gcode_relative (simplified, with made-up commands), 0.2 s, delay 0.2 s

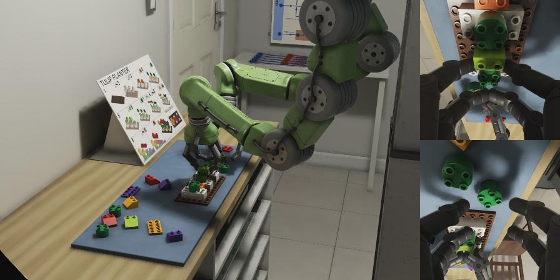R 402 -159 64, -8 43 -90, -98 -18 0, 43, tips 19 -30 146, 18 29 147, -18 29 146, -18 -29 147. L 432 -65 75, -1 -35 -93, 100 0 -1, 25, tips 18 19 146, 18 -21 147, -18 -6 141, -18 4 141. Base. Camera -14 1462 724, 26 -90 -34, -96 -28 1

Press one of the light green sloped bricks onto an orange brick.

T1 G91 G1 X0.0 Y0.0 Z0.0 A0.0 B0.0 C0.0 S42.3
T2 G91 G1 X1.0 Y0.4 Z-2.8 A-0.2 B0.3 C-0.2 S10.0
